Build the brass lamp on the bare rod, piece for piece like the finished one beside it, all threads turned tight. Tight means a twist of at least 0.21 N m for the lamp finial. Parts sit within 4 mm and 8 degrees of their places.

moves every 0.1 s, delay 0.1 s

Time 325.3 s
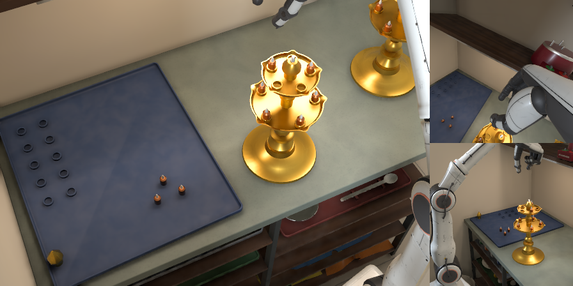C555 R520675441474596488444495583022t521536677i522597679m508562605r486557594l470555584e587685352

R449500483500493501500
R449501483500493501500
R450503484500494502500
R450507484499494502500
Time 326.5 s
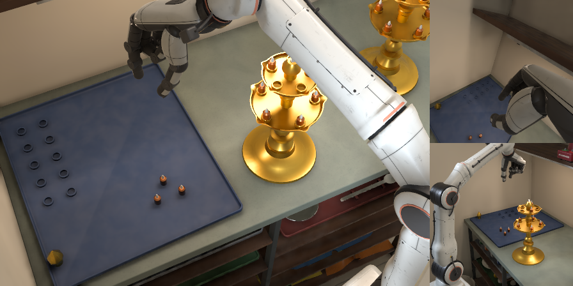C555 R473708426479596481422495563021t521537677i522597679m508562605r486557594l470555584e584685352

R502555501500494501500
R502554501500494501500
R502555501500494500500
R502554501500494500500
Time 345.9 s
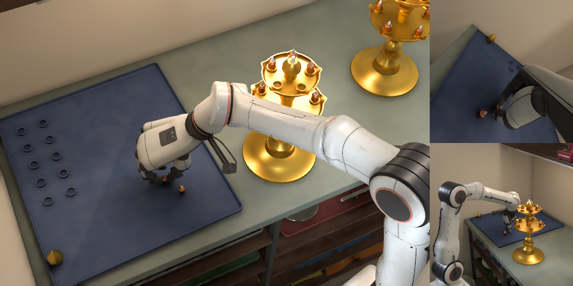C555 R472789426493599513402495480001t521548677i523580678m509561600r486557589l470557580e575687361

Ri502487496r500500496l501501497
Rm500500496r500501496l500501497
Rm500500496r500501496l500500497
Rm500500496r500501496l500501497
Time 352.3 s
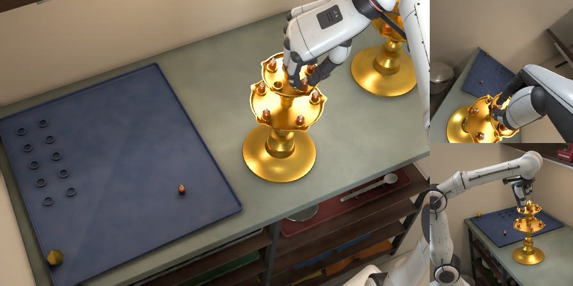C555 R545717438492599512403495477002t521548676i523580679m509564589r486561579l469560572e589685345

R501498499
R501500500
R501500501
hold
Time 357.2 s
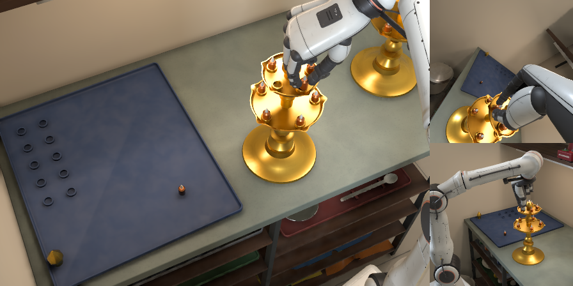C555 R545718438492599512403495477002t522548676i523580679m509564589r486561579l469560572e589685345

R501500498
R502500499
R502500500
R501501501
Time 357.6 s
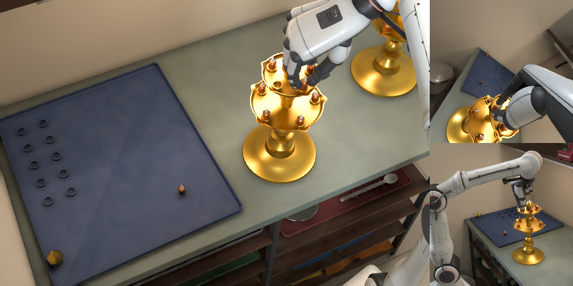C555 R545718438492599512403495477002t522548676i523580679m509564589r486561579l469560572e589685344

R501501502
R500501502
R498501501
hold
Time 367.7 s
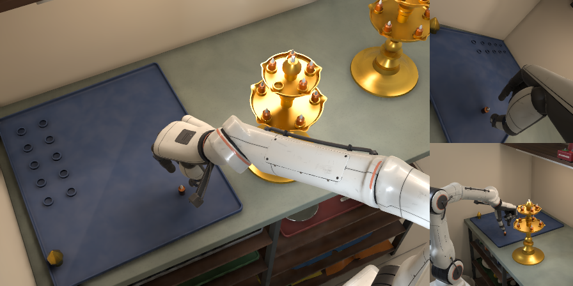C555 R484777422504599514417495556022t521536677i522597678m509561605r486557594l470556584e594685343

hold
hold
R501500501
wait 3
R499505497
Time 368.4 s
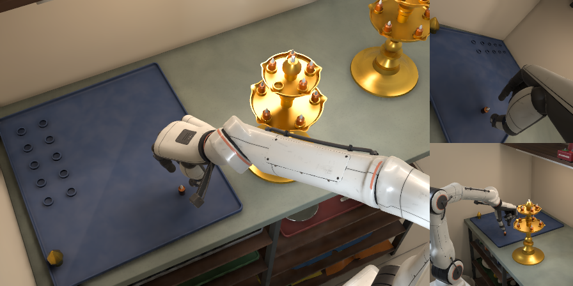C555 R484777422504599515417495556022t521536677i522597678m509561605r486557594l470556584e594685343

R498512493
R498518493500499500500
R499520496
R500518499
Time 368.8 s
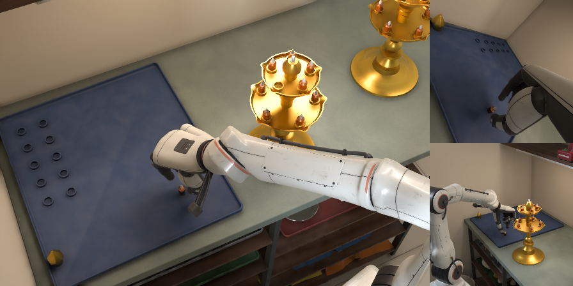C555 R482785420504599515417495555022t521536677i522597678m509561605r486557594l470556584e593685345

R501514500
R501507500
hold
hold
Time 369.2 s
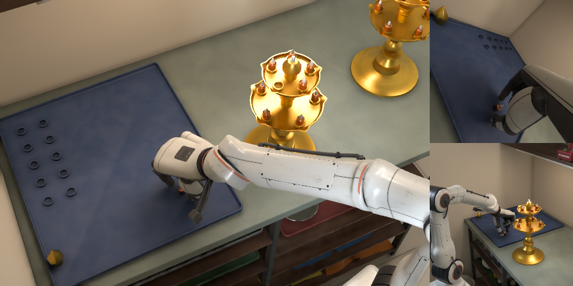C555 R482789419504599515417495555022t521536677i522597678m509561605r486557594l470556584e591685345

Rt500502500i500496500
Rt500505500i500494500
Ri500494500
Rt500504500i500494500
Rt500504500i500494500
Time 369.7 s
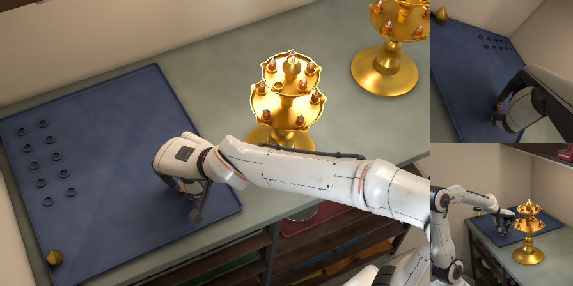C555 R482789419504599515417495555014t522541677i522591678m509561605r486557594l470556584e591685345

Rt500504500i500493500
Rt500504500i501493500
Rt500504500i501493500
Rt500504500i501493500
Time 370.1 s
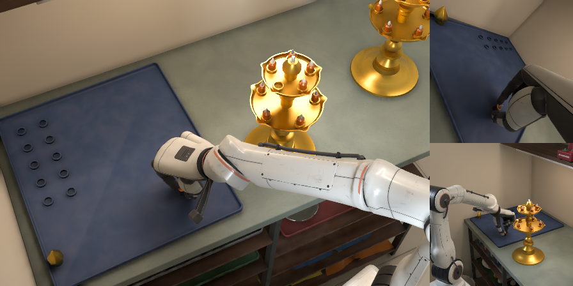C555 R482789419504599515417495555006t522545677i523583679m509562605r486557594l470556584e591685345

Rt499504500i500493500
Rt500503499i501495498
Rt501508497i502491496m500500497r500501497l500500497
Rt501513496i502488495m500499495r500500496l501500496
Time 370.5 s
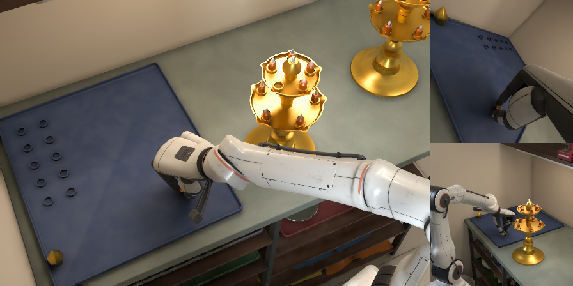C555 R482788419504599515417495555003t521546677i523579679m509562605r486557593l470556584e591685345

Rr500500496
Rt502513497i502488496m500500495r500500496l501501496
Ri502487496m500500495r500500496
Rr500500496l501501497
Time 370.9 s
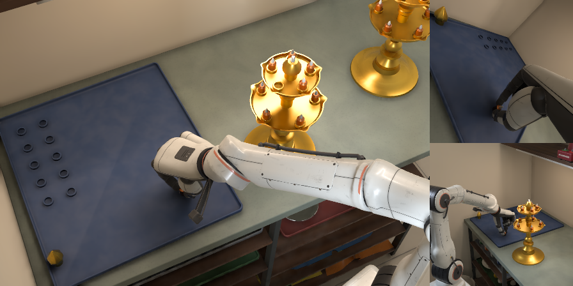C555 R482789419504599515417495555001t521548676i523579679m509561598r486557587l470557578e591685345

Rm500500496r500501496l500501497
Rm500500496r499501496l500501497
hold
Rm500501496r499501497l500501497
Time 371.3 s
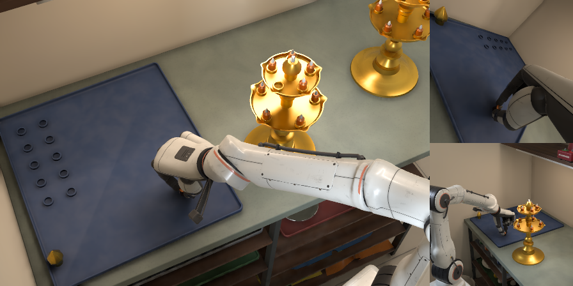C555 R482789420504599515417495555001t521547677i523579679m509561593r486558583l470558575e591685345

R501498500
R501489500
R502478501m500502498r500502498l500501499
R506467502
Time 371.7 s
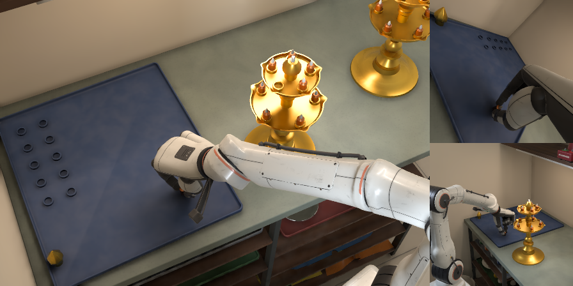C555 R483784420503599515417495555002t521547677i523579679m509563590r486559580l469559573e593685344

R510460504
R516456507
R521456509
R524455510
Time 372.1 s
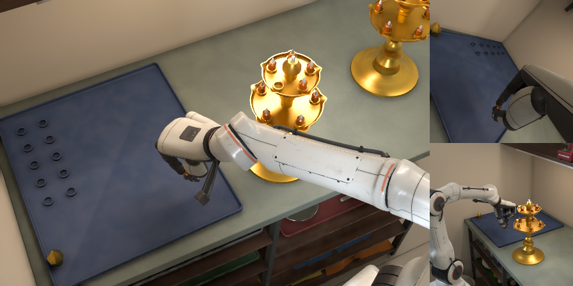C555 R489766422503599515417494555003t521547677i523579679m509565589r486560580l469560572e600686339

R524456510
R524457511
R524456511
R525456511
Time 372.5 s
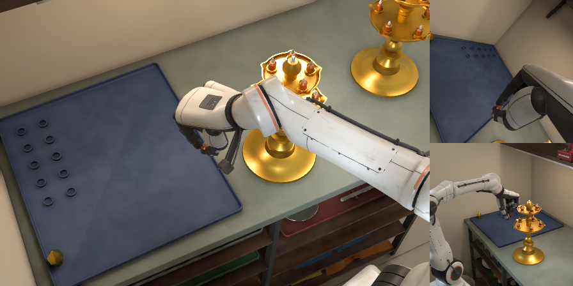C555 R499746427502599515417494555003t521547677i523579679m509565589r486560580l469560572e604688333

R526458511
R528459512
R529459513
R530461514
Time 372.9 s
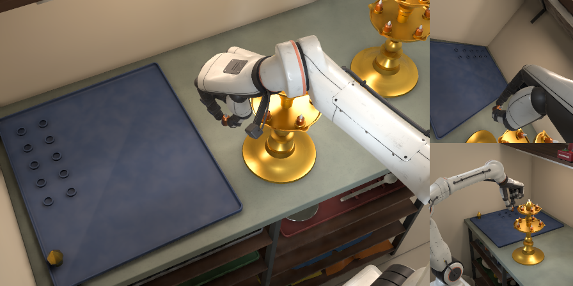C555 R511728432502599515417494555003t521547677i523579679m509565589r486560580l469560572e603688329

R531463514
R532465515
R532468515
R528473512
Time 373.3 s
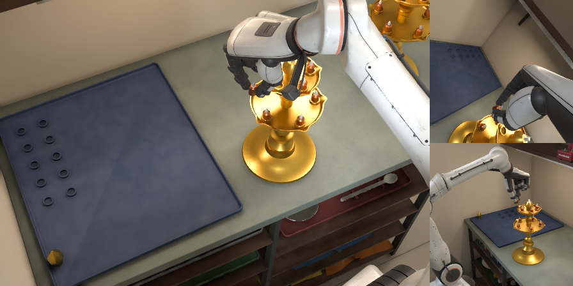C555 R523714437502599515417494555003t521547677i523579679m509565589r486560580l469560572e599687329

R522480510
R516492508
R512503506
R506512503
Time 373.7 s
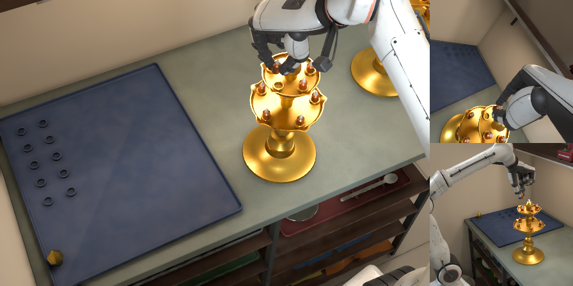C555 R532708441502599514417494555003t521547677i523579679m509565589r486560580l469560572e596687329

R503516501
R501511500
hold
hold
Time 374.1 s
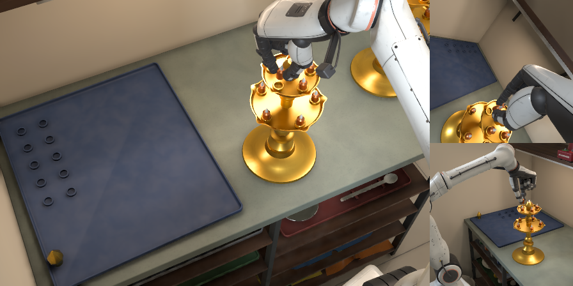C555 R533713441503599514417495555003t521547677i523579679m509565589r486560580l469560572e597687328

hold
R500509498
R500516496
R500513497
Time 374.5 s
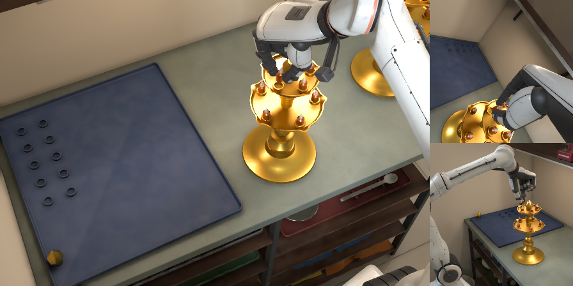C555 R533717440503599514417495555003t521547677i523579679m509565589r486560580l469560572e597688326

R500504499
R501501500
hold
R501500501
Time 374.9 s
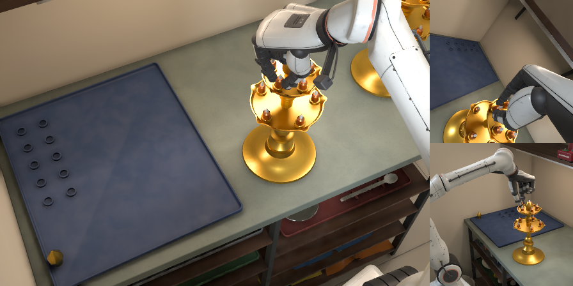C555 R533717440503599514417495555003t521547677i523579679m509565589r486560580l469560572e598688326

R500500502
R499501502
hold
R499500499
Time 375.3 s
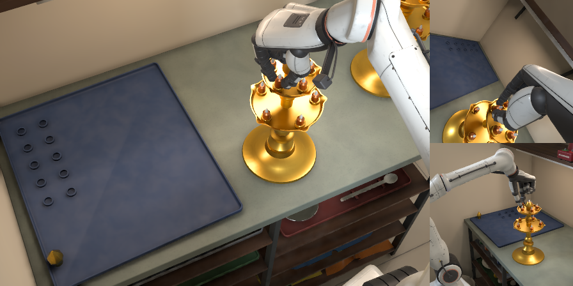C555 R533718440503599514417495555003t521547677i523579679m509565589r486560580l469560572e598688326

R500500498
hold
R502500499
R502501500
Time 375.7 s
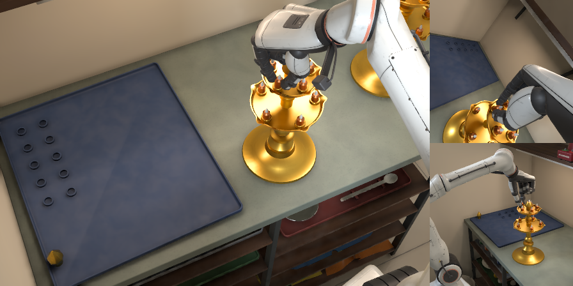C555 R533718440503599514417495555003t521547677i523579679m509565589r486560580l469560572e598688326

R502501501
R501500502
R500500502
R499500501
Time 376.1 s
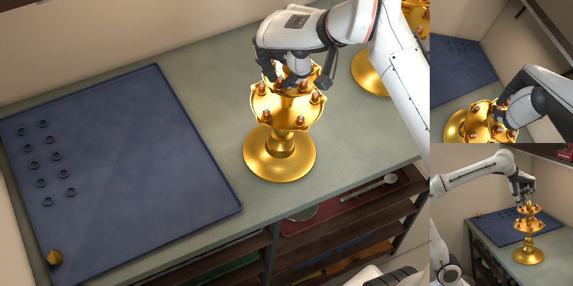C555 R533718440503599514417495555003t521547677i523579679m509565589r486560580l469560572e598688326

R498500500
R499500499
R500500498
R501501499
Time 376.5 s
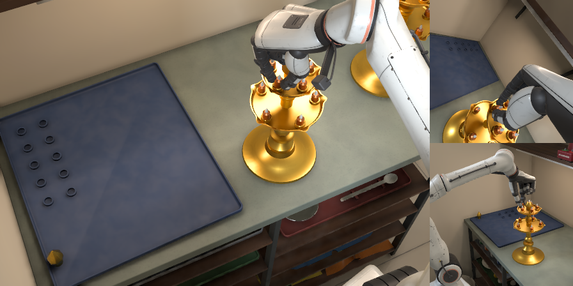C555 R532719440503599514417495555003t521547677i523579679m509565589r486560580l469560572e598688326

hold
R501501500
hold
hold
hold
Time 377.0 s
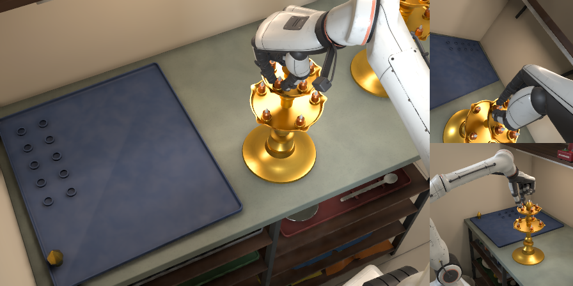C555 R533719440503599514417495555003t521547677i523579679m509565589r486560580l469560572e598688325

R501500500t503513496i502488495r500501499
R501501500t502510497i501491497r500501500
Rt501503499i501497499
Rt499499500i500500501r500499500
Rt500498500i500501500
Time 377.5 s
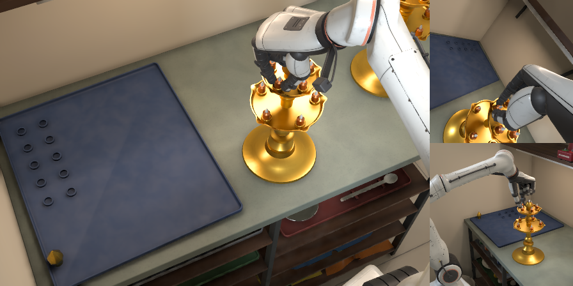C555 R533719440503599514417495555004t522547676i523580679m509565589r486561580l469560572e598688325

Rt500498500i500501499
Rt500498500i500502499
Rt500496500i499506500m500499502r500500502l500499502
Rt500497500i499507500m500500503r500499502
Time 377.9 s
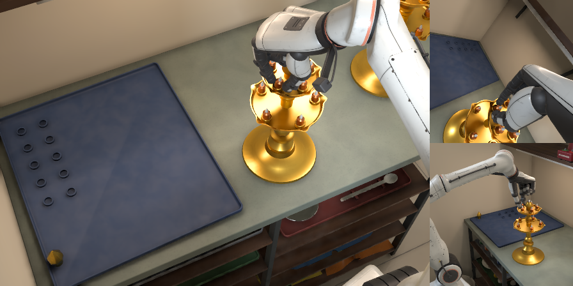C555 R533719440503599514417495555008t522544677i523582678m509564589r486560580l469560572e598688325

Rt500499500i499505500m500498506r500498508l501497507
Rt500503500m500498510r500499506l501498504
R500498500t500501500i499504500m500499506r500499504l501498507
R500489500t500494500i499511500m500500503r500500503l501499506
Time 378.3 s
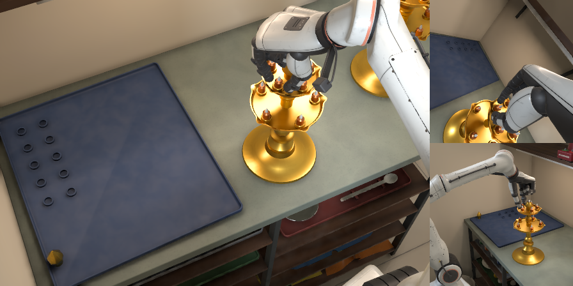C555 R533719440503599514417495555010t522543677i522588678m509562598r486558587l469557578e598688325

R499479499t500491500i499511499m500500503
R496475498i500507500r500500503
R491479496i500502500m499500503r499500503l500500501
R484490492499501500500m499500503r499500503
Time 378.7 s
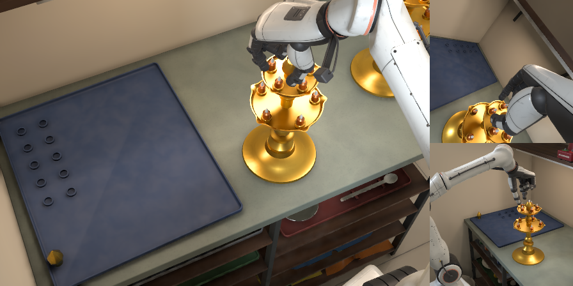C555 R531711439503599514417495555024t521535677i522599678m509562602r486557590l470556584e597687328

R477500488498502502500m500500503r500500503
R470511484497503503500m500500503
R464519480497503503500
R460522478496503504500
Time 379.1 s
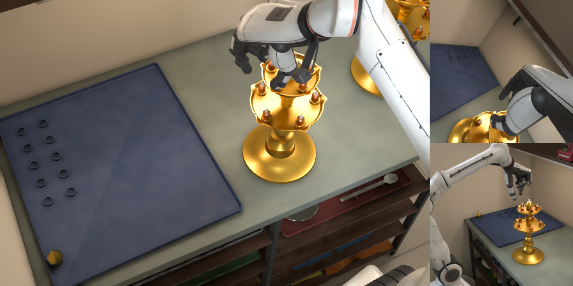C555 R520713433502599511419495558024t521535677i522599678m509562605r486557594l469555584e601688330

R458523478496503504500
R459523478496503504500
R458523477496504505500
R459523478496504505500
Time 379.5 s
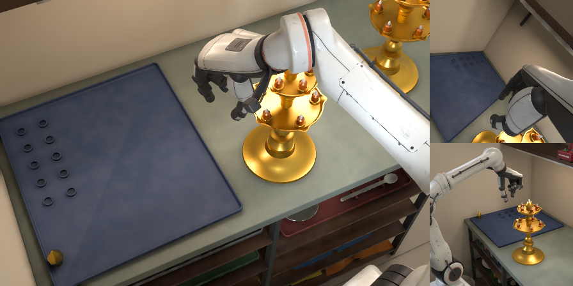C555 R501723423498600505422495563024t521535677i522599678m509562605r486557594l469556584e603687334

R458524478496503504500
R458523478496503505500
R459523478496504505500
R459523478495504505500
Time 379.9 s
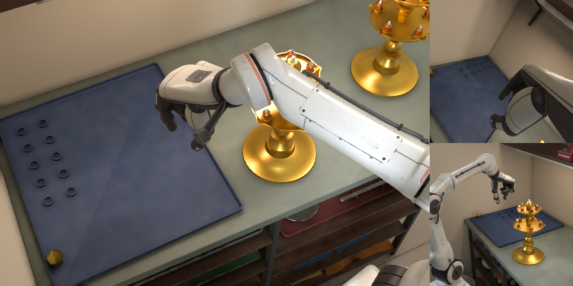C555 R482733413492600499427495568024t521535677i522599678m509562605r486557594l469556584e601686340

R458524478495503505500
R459524478496503504500
R459524477496504504500
R459523478496504505500
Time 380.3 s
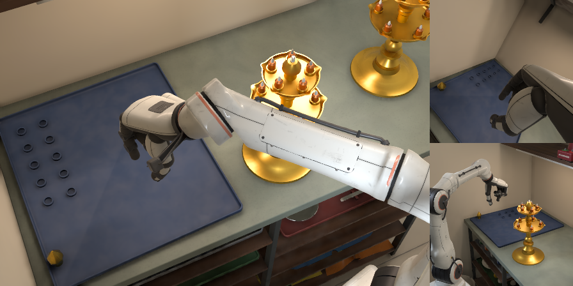C555 R461745402487599493431496573024t521535677i522599678m509562605r486557594l469556584e592685346

R459523479496504505500
R459523479495504505500
R459523478495503505500
R460523479496503505500
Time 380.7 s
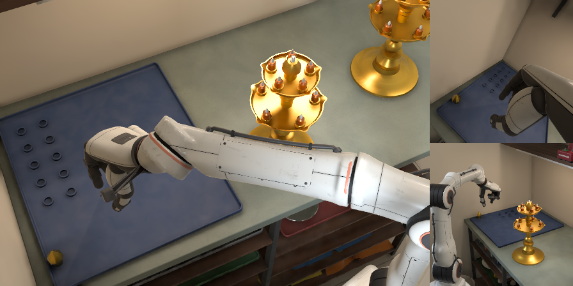C555 R445754393482598488435497576024t521535677i522599678m509562605r486557594l469556584e579686349

R461524480496504504500
R466528481497503503500
R472532483498502503500
R481529488
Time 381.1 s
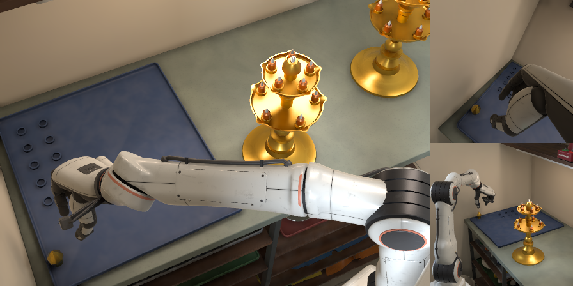C555 R428766383478596485439498579024t521535677i522599678m509562605r486557594l469556584e566688351

R489522493
R497511497
R501503500
hold
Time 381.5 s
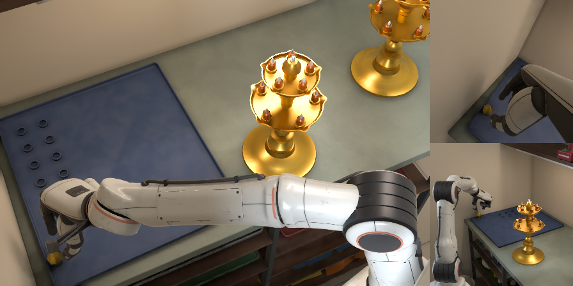C555 R423774380476596484439498580024t521535677i522599678m509562605r486557594l469556584e562689351

hold
R495505498
R490512496
R490520495
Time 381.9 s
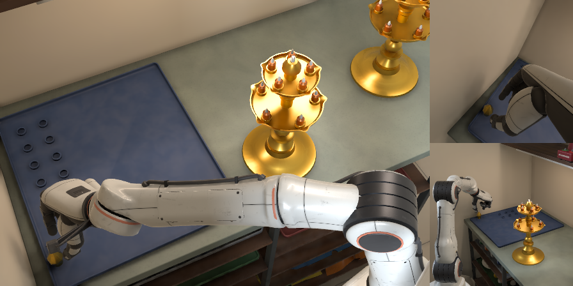C555 R422776380476596484439498580024t521535677i522599678m509562605r486557594l469556584e559690351

R493523495
R496522496
R499517498
R500509499
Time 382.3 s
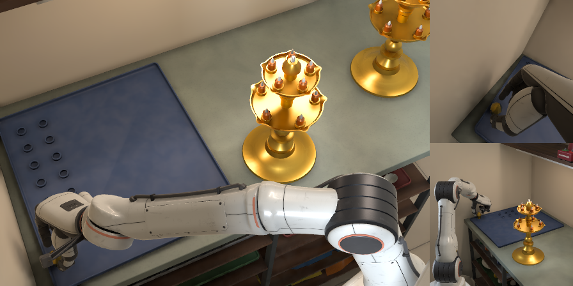C555 R418786378476596484439498580024t521535677i522599678m509562605r486557594l469556584e555692351

hold
hold
Rt500503500i500497500
Rt500505500i500495500
Ri500495500
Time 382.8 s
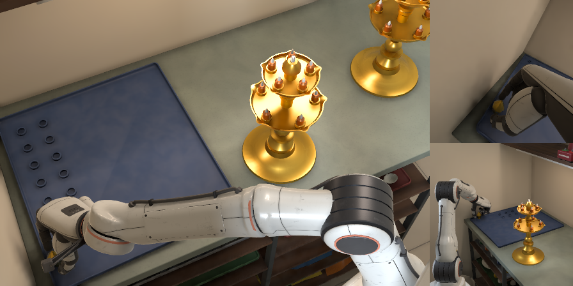C555 R418787378476596484439498580022t522536677i522598678m509562605r486557594l469556584e554692351

Rt500504500i500495500
Rt500504500i500495500
Rt500504500i500495500
Rt499504500i499499500
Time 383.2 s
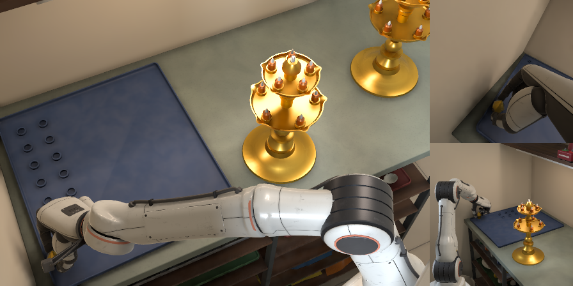C555 R418787378476596484440498580014t522541677i522592679m509562606r486557594l469556584e555692351

Rt500503499i500495498
Rt500509498i501489497m500500496r500500497l501500497
Rt502515496i503482495r500500496l501501496
Rt502517495m500500495r500500496
